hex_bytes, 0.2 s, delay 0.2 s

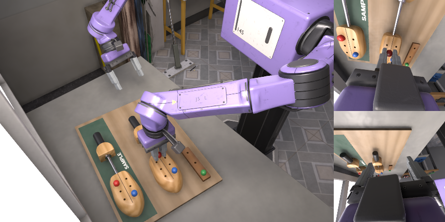R -152 654 719, 39 83 -39, 72 -1 70, 94. L -40 688 422, 1 100 0, 85 -1 52, 16. Base. Camera 792, -2 76 65, 100 2 0

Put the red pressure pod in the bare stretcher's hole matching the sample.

800800800800800800010800800800800800800FF3800800800
